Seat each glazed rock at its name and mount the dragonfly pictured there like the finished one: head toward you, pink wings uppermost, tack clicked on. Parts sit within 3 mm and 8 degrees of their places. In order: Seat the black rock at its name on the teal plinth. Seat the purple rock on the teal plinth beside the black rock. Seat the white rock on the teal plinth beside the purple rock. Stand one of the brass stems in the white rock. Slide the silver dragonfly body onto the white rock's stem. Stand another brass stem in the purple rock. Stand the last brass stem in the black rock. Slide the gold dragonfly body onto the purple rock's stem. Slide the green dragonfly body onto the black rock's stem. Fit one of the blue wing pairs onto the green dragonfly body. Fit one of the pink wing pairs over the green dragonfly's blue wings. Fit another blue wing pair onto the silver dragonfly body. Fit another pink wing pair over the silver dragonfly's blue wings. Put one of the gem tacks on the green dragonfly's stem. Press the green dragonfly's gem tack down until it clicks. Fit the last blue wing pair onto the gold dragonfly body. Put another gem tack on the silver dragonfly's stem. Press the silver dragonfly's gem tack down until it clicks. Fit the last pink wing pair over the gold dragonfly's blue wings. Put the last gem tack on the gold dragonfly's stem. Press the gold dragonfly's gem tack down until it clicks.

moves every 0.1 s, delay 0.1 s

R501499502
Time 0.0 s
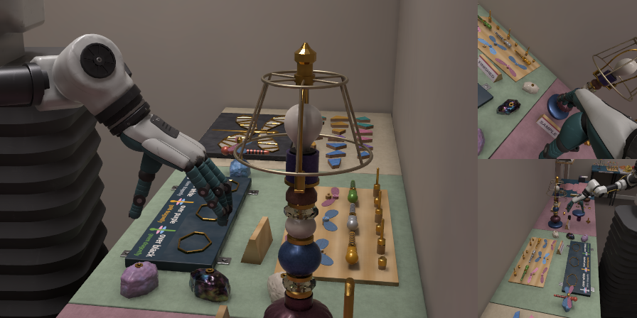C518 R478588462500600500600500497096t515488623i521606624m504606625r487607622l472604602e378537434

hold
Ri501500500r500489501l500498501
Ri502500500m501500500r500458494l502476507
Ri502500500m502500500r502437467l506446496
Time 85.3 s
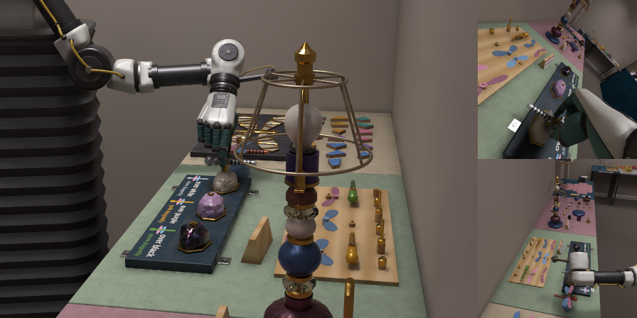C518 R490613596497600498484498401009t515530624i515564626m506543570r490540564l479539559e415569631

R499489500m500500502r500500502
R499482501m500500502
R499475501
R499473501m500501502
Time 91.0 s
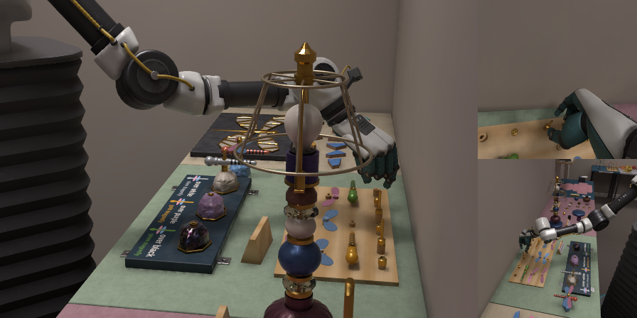C518 R564611554516597520576501436015t515526624i515568626m507544574r490540566l479539560e457560546

hold
R499498500
hold
hold
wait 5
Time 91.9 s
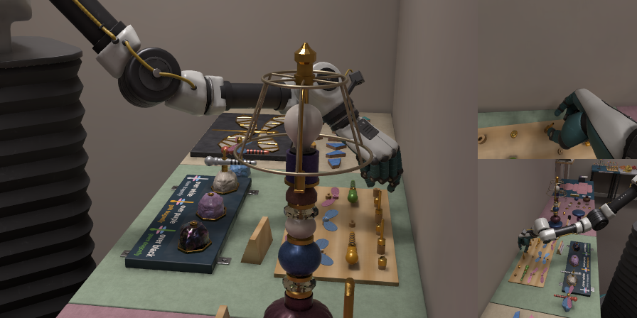C518 R565612554516597520577500436015t515526624i515568626m507544574r490540566l479539560e457559546

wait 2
R498504501
R498510500
R498516500
R498517500
R498518501
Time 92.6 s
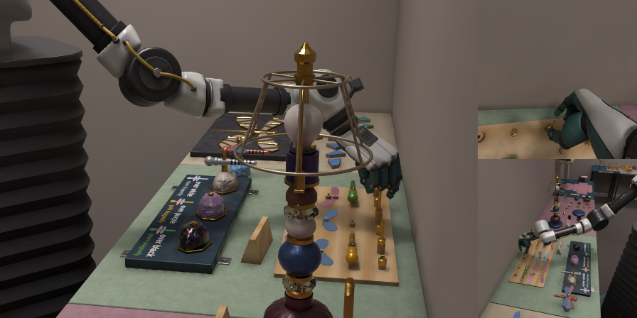C518 R565616554516597520577501436015t515526624i515568626m507544574r490540566l479539560e458559547

R498516501
R499512500
R499507500
R498502500
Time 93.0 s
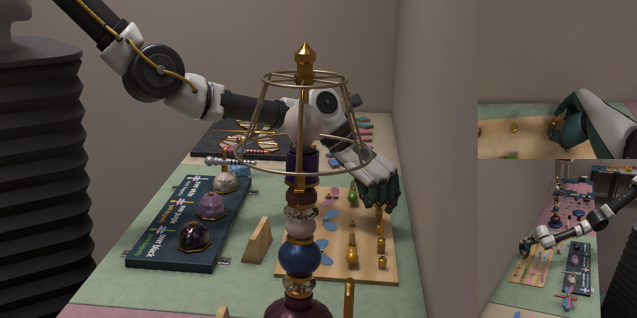C518 R565624554516597520577501436015t515526624i515568626m507544574r490540566l479539560e459558551

hold
hold
Rt500506500i500494500
hold
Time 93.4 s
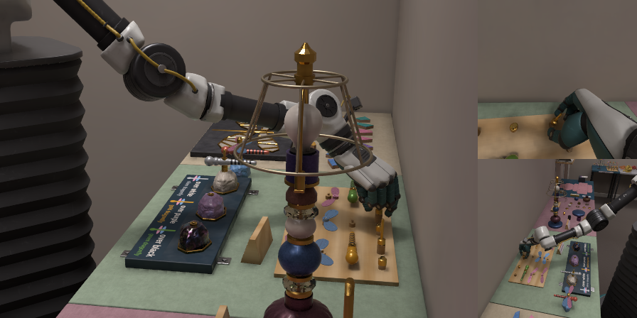C518 R564624554516597520577500436013t515527624i515567626m507544574r490540566l479539560e459558551

Ri500494500
Rt500504500i501494500
Rt500504500i501494500
Rt500504500
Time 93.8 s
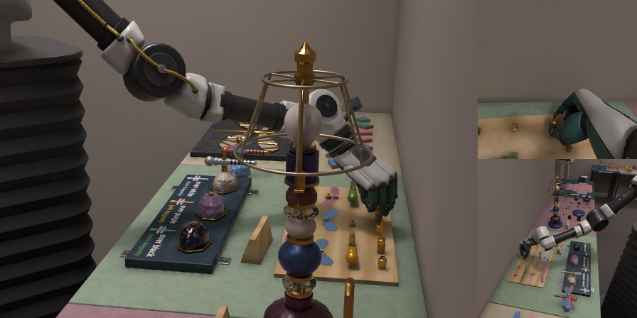C518 R564624554516597520577500436004t515533624i516560626m507544574r490540566l479539560e459558551

Rt500501500i500497499
Rt500504499i501493498m500500499
Rt501508497i502489496m500500497r500500498l500500498
Rt501512496i502486495r500500497l501500497
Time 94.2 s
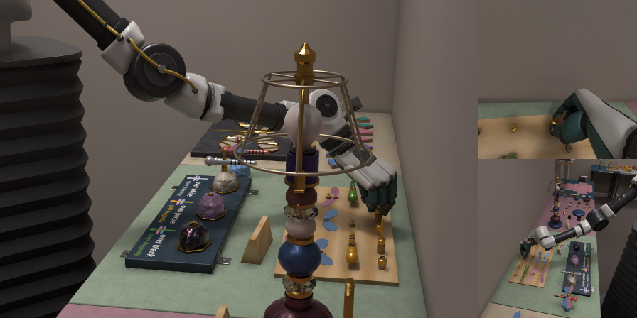C518 R564624554516597520577500436003t515534625i516559626m507544574r490540566l479539560e459558551

Rm500500497
Ri502488496m500500497r500500497l501501497
Rm500500497r500500497
Rm500500497l500500498
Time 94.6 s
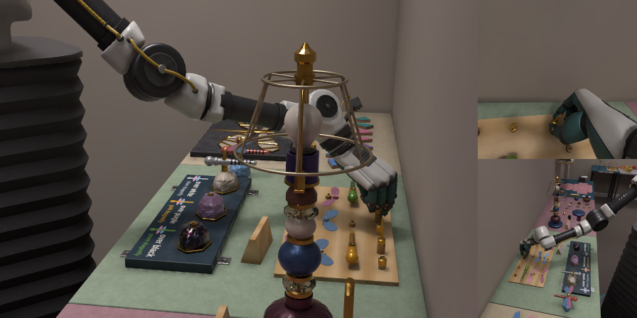C518 R564624554516597520577500436001t515535624i516558626m507544570r490540562l479540556e459558551

Rm500500497r500500497l500500498
hold
R499495500t501510497m500500497r500501497l500501498
R499489500
R497484500m500500497l500501498
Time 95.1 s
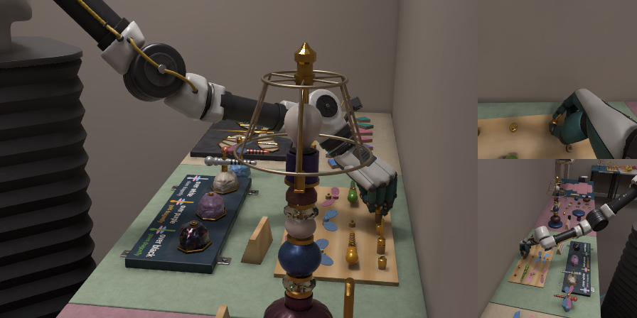C518 R564624554516597520577500436002t515535624i516558626m507544566r490540558l479540553e459558551

R494482501500499499500
R486483501500498499500m500501498r500501499l500501499
R474485501500496500500
R462487501500493500500
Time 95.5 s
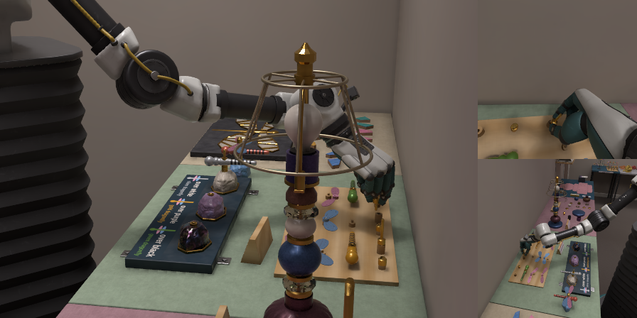C518 R561618555517597520578500438002t515534624i516558626m507545563r490541557l478541551e452563544

R452488502500491500500t502511497r499502499
R446488503500490500500
R442489504500489501500
R442490504500489501500
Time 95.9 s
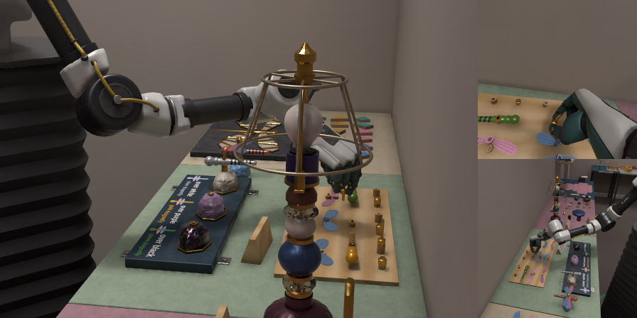C518 R544614555515597522584499446002t515534624i516558626m507545563r490543556l478542551e439570532

R441491503500488500500
R441491503501488500500
R441492504501488501500
R441492504500489501500
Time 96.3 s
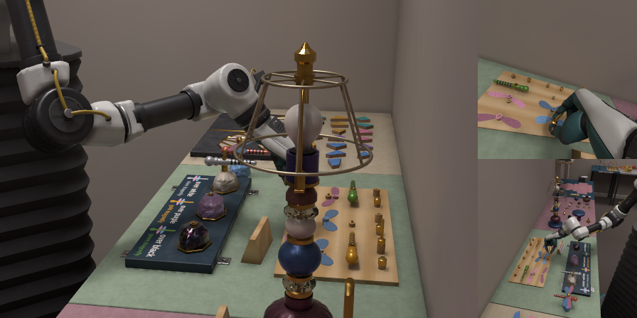C518 R521611557511597524592499460002t515534624i516558626m507545563r490543556l478542551e421571517

R442493504500489500500
R445495504500489500500
R451497504500490501500
R460499503500492501500
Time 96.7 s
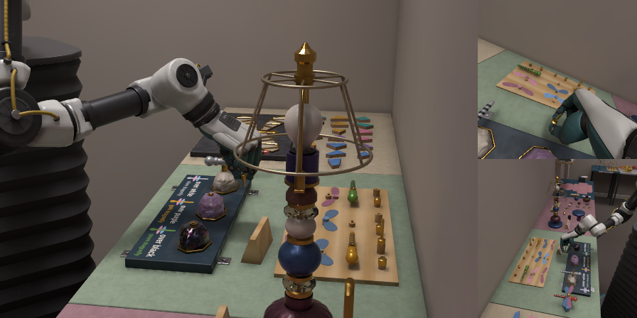C518 R497608558507597525597499475002t516534624i516558626m507545563r490543556l478542551e403568506

R472502503500495501500
R484503503500497500500
R493502503
hold
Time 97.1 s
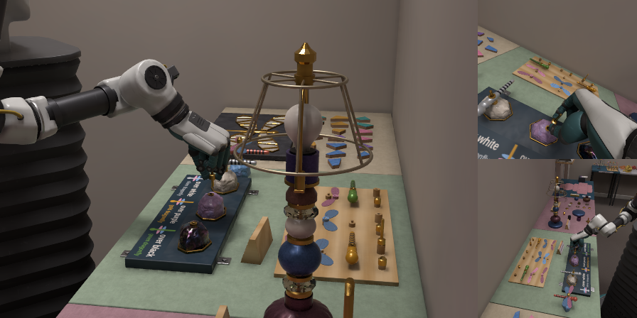C518 R484609559505597525598500482002t516534624i516558626m507545563r490543556l478542551e392566505

hold
hold
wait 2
R502500502
hold
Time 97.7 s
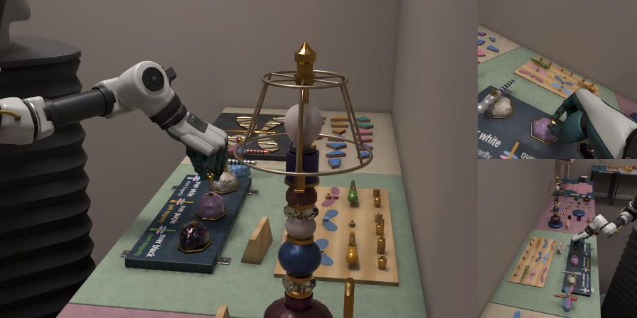C518 R484609559505597525599500483002t516534624i516558626m507545563r490543556l478542551e391566505

hold
hold
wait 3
R499504502500500501500
R498508503
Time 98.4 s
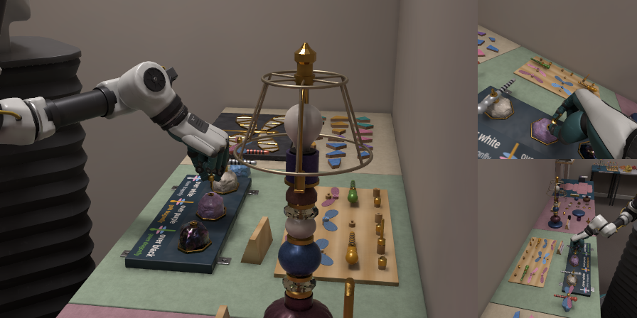C518 R484609559505597525599500483002t516534624i516558626m507545563r490543556l478542551e391567505

R499509503
R500506502
R500505501
R500504501
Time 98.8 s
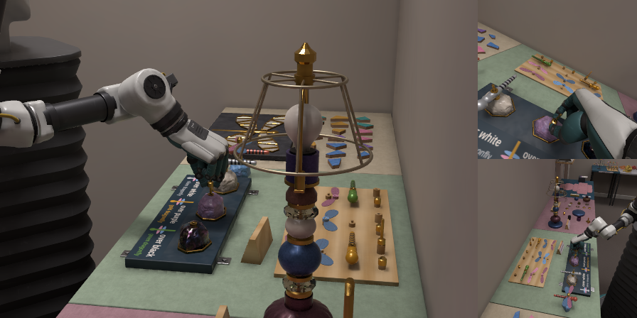C518 R484613560504597526599501483002t516534624i516558626m507545563r490543556l478542551e390568507

R500503501
hold
hold
hold
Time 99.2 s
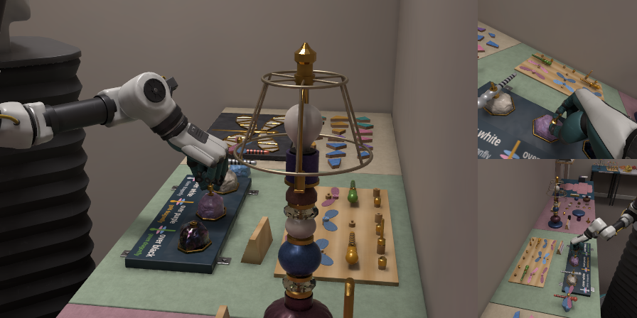C518 R484614560504597526599501483002t516534624i516558626m507545563r490543556l478542551e390568508

R500501501
R500503501
R500504501
R500503501t500508497i501491497
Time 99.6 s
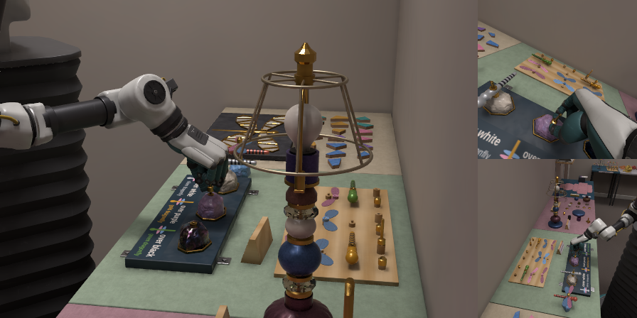C518 R484615559504597526599501483002t516534624i516558626m507545563r490543556l478542551e389568508

R500502502t500503499i500497499
Rt500499500i500501500
Rt500497500i500503500
Rt501495500i500505500
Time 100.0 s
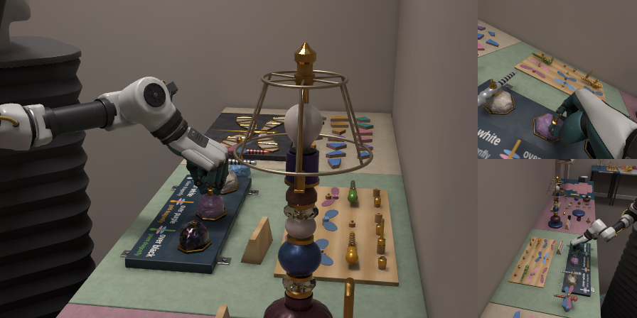C518 R484616560504597526599501483005t515533624i516560626m507545563r490543556l478542551e389568509

Rt500494500i499507499m500499505r500498504l501498502
Rt500497500i499504499m500499504r500499504l501497503
Rm499499508r500498507l500498505
Rt500501500m499500504l500499504
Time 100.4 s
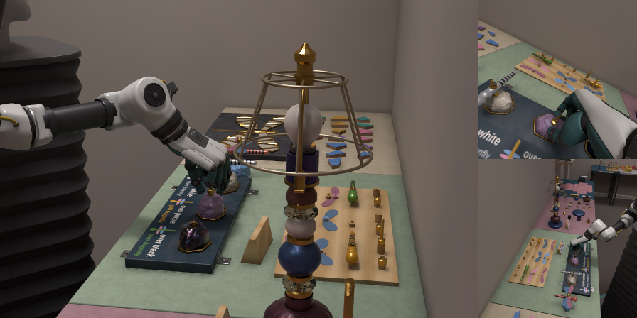C518 R484616560504597526599501483012t515528624i515565625m507544568r490541560l478539554e389568509

Rm500501504r500500504
Rm500500502r500500502l501500502
Rm500500502r500500502l501500502
Rm500500502
R500499501m500500502r500500502l500500501
R500495501t500498500i500502500m500500502l500500501
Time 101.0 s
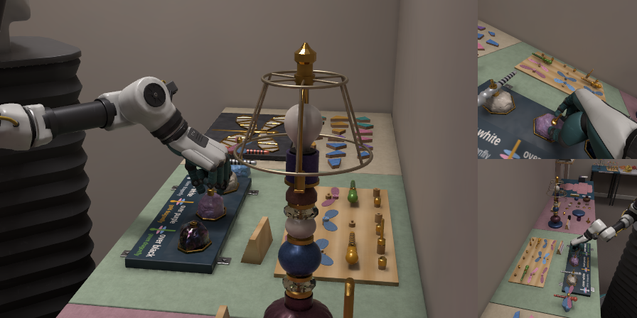C518 R484616560504597526599501483011t515529624i515566625m506544573r490541565l479539559e389568509

R500487501
R502481507499501501500
R506478516498502501500t500499500
R515479521496504501500
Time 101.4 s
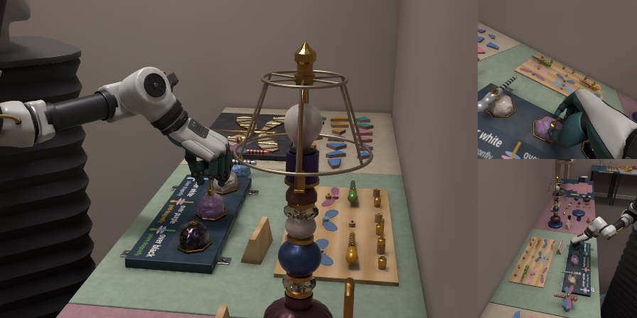C518 R485610562504597525598501481014t515527624i515567625m506544574r490541566l478539559e391570512

R528484517494506501500
R540490506493506502500
R549494493493506502500
R552496482494506501500
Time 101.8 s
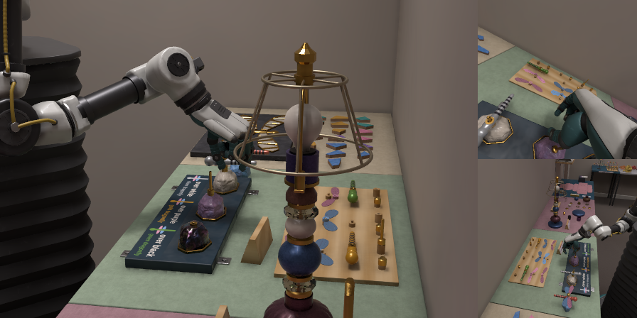C518 R499605564503599516596501474014t515527624i515567625m506544574r490541566l478539559e406575523

R551497477494506501500
R549498474495505501500
R547499471496504501500
R546500469496503500500
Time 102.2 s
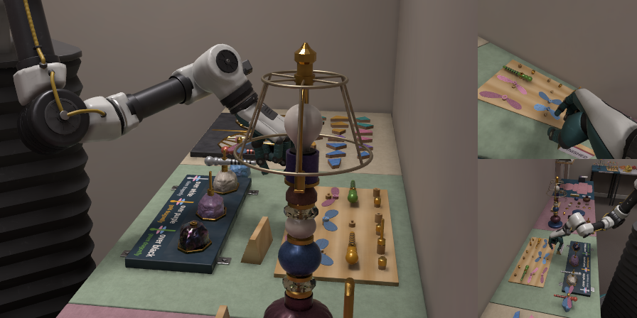C518 R517605555502600510595501467014t515527624i515567625m506544574r490541566l478539559e422572519

R545500468496503500500
R544501467497503501500
R544501466497503501500
R543502466497503500500
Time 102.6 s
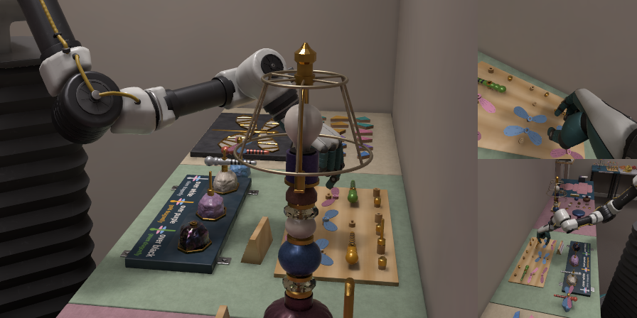C518 R538607539500600505593502463014t515527624i515567625m506544574r490541566l478539559e440564515

R542503465497503500500
R538504467497502500500
R533505471498502500500
R525507477
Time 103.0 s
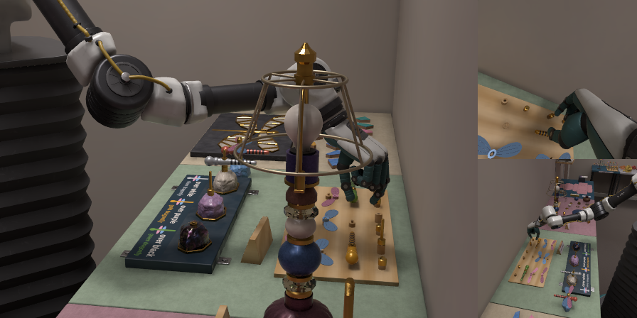C518 R554609525499600502591501460014t515527624i515567625m506544574r490541566l478539559e452558520

R517507484498501499500
R508506492
R502502498
hold
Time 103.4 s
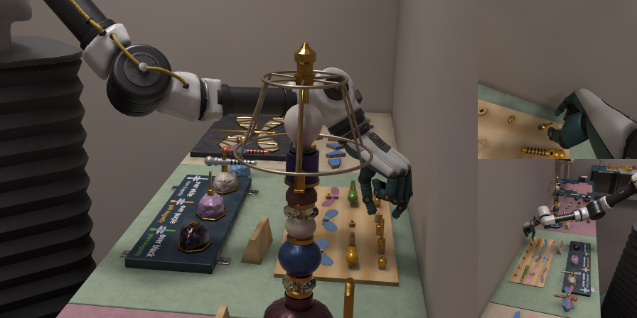C518 R560612520499600500591501459014t515527624i515567625m506544574r490541566l478539559e456556524

R498498501500500500500
hold
R499498501
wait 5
R498497499
hold
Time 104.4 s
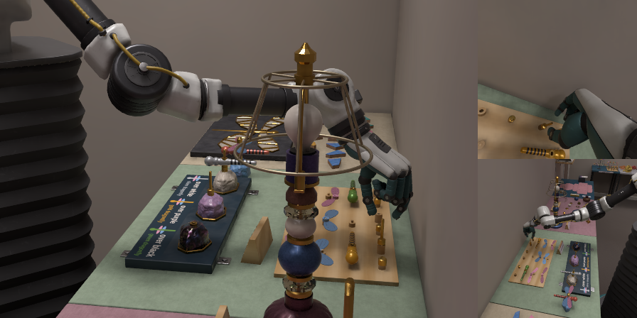C518 R560612520499600500591501459014t515527624i515567625m506544574r490541566l478539559e456556524

hold
hold
R498504500
R497511500
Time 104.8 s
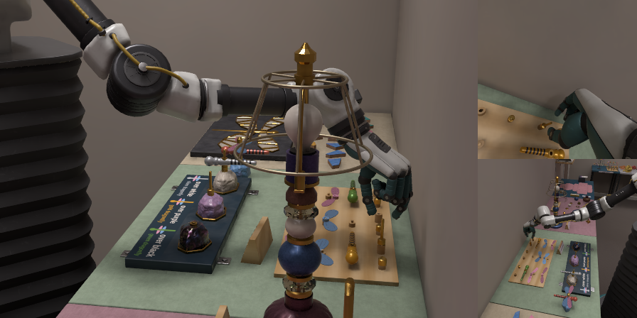C518 R559612520499600500591501459014t515527624i515567625m506544574r490541566l478539559e456556524

R497517501500501499500
R498518501
R499518501
R499516500
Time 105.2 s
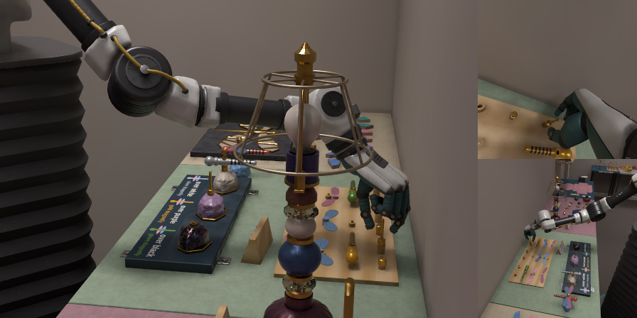C518 R559620520500600500591500458014t515527624i515567625m506544574r490541566l478539559e457557528

R498512501
R498507500
R498503500
hold
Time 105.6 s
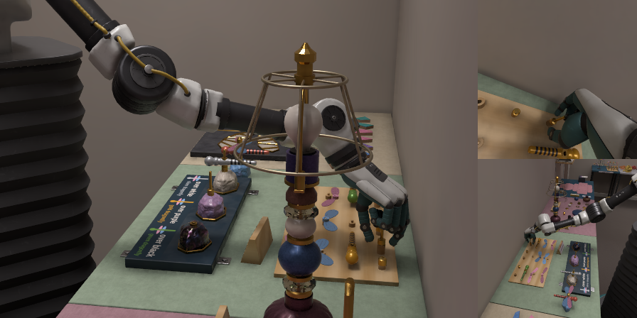C518 R559624520500600500591500458014t515527624i515567625m506544574r490541566l478539559e457557530

hold
Rt500505500i500497500
hold
Rt500505500i500497500
Rt500504500i500496500
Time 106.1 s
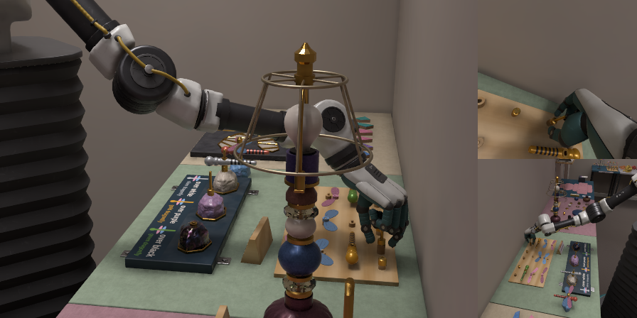C518 R559625520500600500591500458010t515530624i515566625m506544574r490541566l478539559e457557530

Rt500504500
Rt499504500i500496500
Rt500504500i501496500
Rt499500500
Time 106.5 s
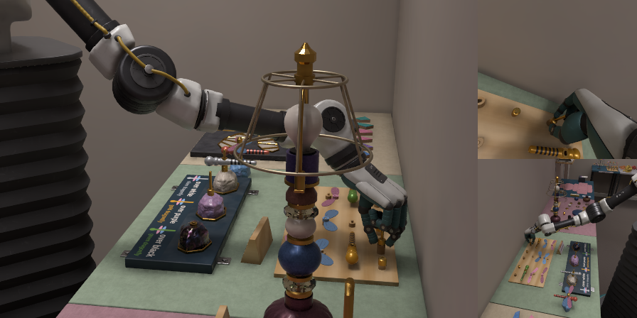C518 R559625520500600500591500458003t515534624i515562625m506544574r490541566l478539559e457557530

Rt500502499i500498499
Rt501507498i501495498m500500499r500500498l500501499
Rt502512496i501491497m500500497r500500497l501500497
Rl501501497
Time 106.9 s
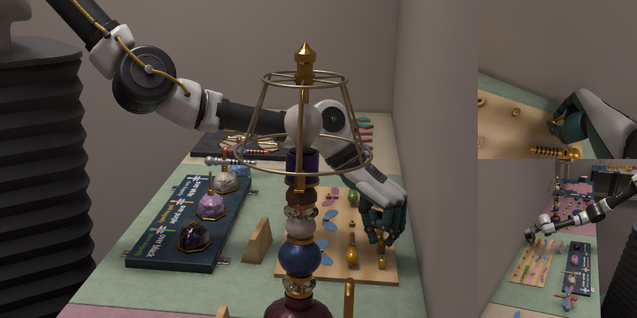C518 R559625520500600500591500458002t515535624i516560625m506544574r490541566l478539559e457557530

Ri501490497m500500497r500500497
Rm500500497r500500497l501501497
Rm500500497
Rm500500497r500500497
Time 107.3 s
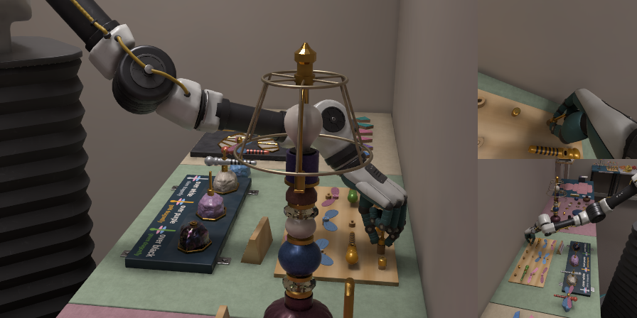C518 R559625520500600500591500458000t515537624i516560625m507544569r490541562l479540555e457557530

Rt501510497m500500497l500500498
Rm500500497r500501497l500500498
R499495500
R499489500m500500497r500501497l500501498
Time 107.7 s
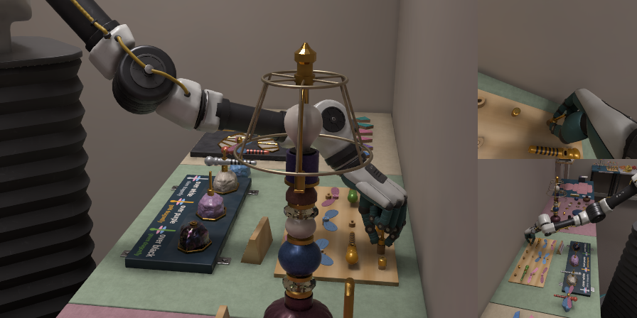C518 R559624520500600500591500458001t515536624i516560625m507544566r490541558l479540552e457557530

R498485500
R496483500
R490484501500501500500m500501499r500501499l500501500
R480486502500503500500
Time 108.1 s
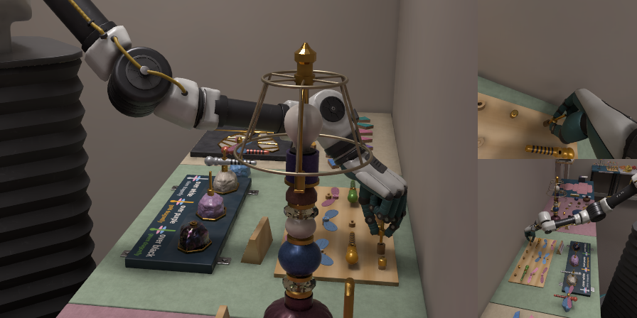C518 R558619520500600500591500458001t515536624i516560625m507544563r490542556l478541551e455558526

R467488502500506500500
R458488502500508500500
R451489503500509500500
R448489503500509500500
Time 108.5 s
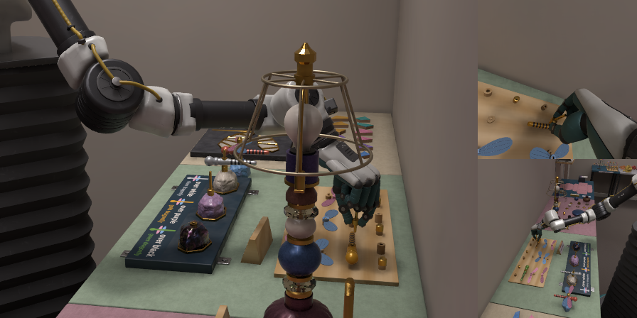C518 R545615521501600500587499450001t515536624i516560625m507545563r490543556l478542551e445561516

R445490503500510501500
R445491503500510501500
R446492503500510501500
R446492504500510501500
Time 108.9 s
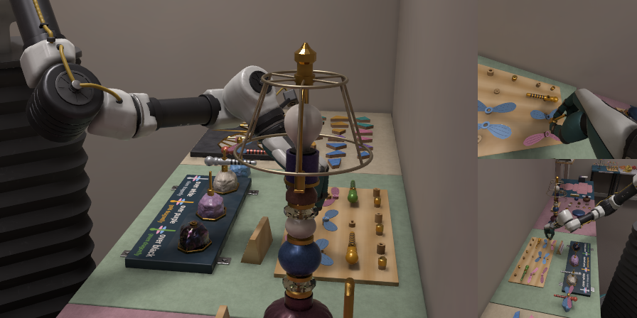C518 R523612522501600500579499439001t515536624i516560625m507545563r490543556l478542551e431560502

R446492504500510500500
R446493503500510500500
R447494503501510501500
R446495504500510501500
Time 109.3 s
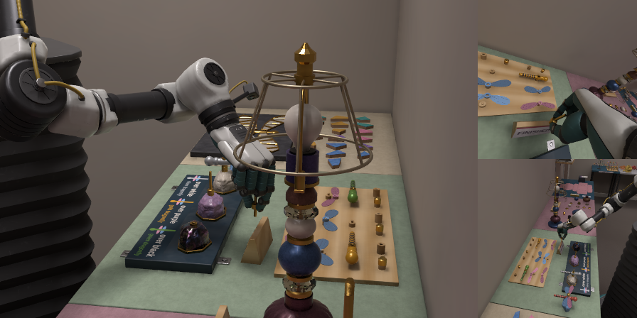C518 R499609523501600500569499427001t515536624i516560625m507545563r490543556l478542551e416557492

R450496504500509501500
R457498504500508501500
R467500503500507501500
R477503503500505501500
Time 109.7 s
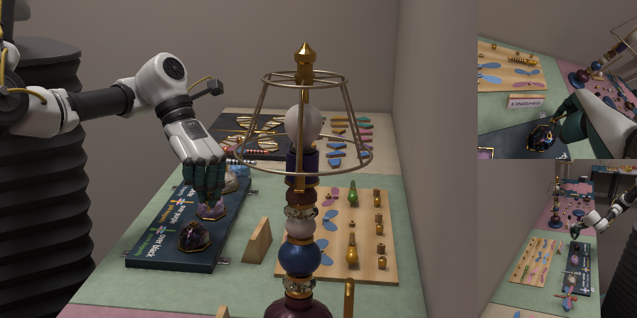C518 R482608524501600500561500421001t515536624i516560625m507545563r490543556l478542551e406558492

R486503502
R494502501500501500500
hold
hold
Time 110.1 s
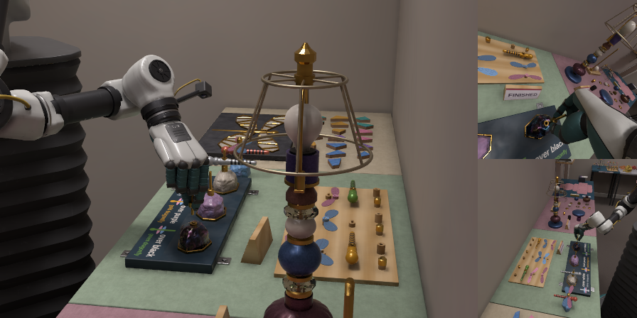C518 R477609524501600500558500418001t515536624i516560625m507545563r490543556l478542551e399560495

hold
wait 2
R501499503
R502500503
hold
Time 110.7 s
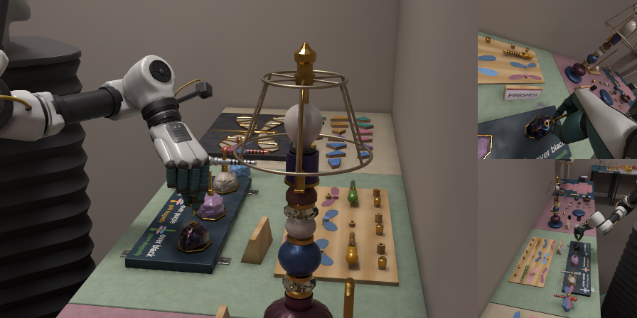C518 R477609525501600500558500418001t515536624i516560625m507545563r490543556l478542551e399561495

hold
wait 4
R499503501500500498500
R498507500500500497500
R497508501
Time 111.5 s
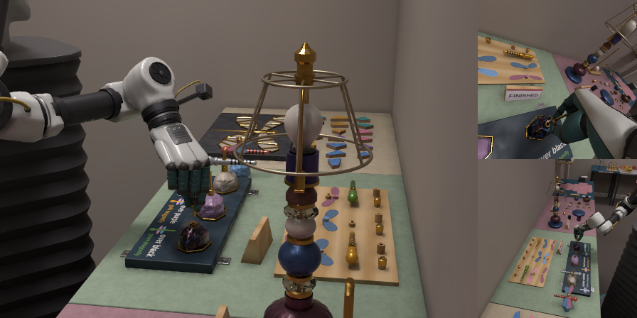C518 R477611524503600500558499418001t515536624i516560625m507545563r490543556l478542551e397561496

R499506501
R500505501
R501505502
hold
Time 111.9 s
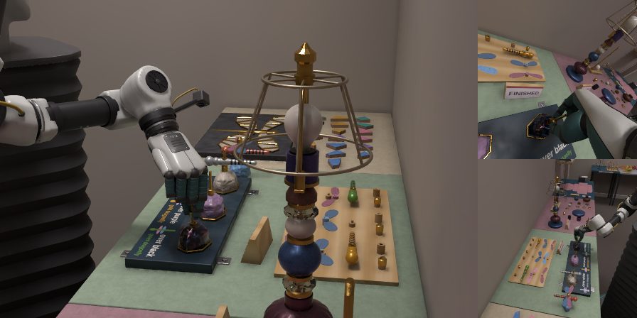C518 R477614524503600501558499418001t515536624i516560625m507545563r490543556l478542551e395562498

hold
R500499501
hold
hold
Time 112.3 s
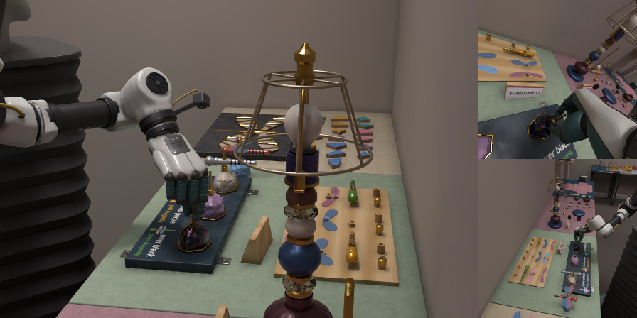C518 R477614524503600501558499418001t515536624i516560625m507545563r490543556l478542551e395562498

R500501502
R500503502
R500504502
R500504501t501507498i501492498
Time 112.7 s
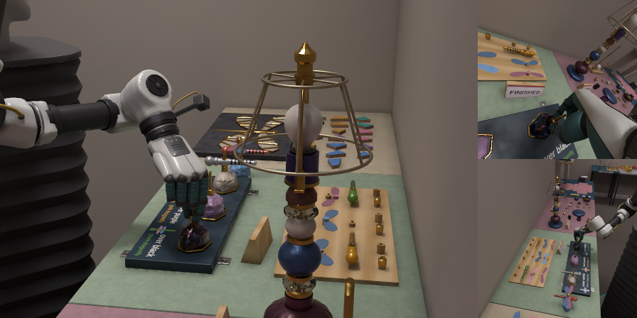C518 R477615524503600500558499418001t515537624i516560625m507545563r490543556l478542551e395563499

Rt500502499i500497499
Rt500499500i500501500
Rt500497500i500503500
Rt500496500i500504500
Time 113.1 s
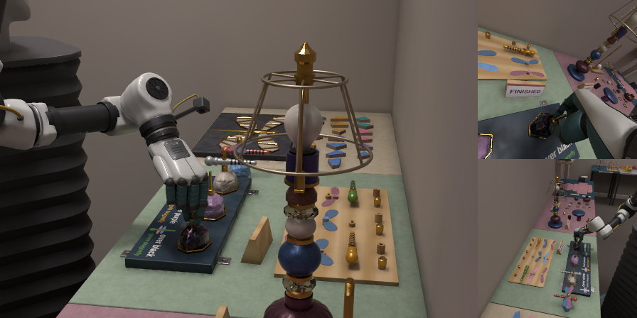C518 R477616524503600501558499418003t515535624i515561625m507545563r490543556l478542551e394563499

Rt500497500
Rt500496500i500501500m500500502r500498502l500499501
Rm500499506r500498506l500499503
Rm500500505r500500505l501497504
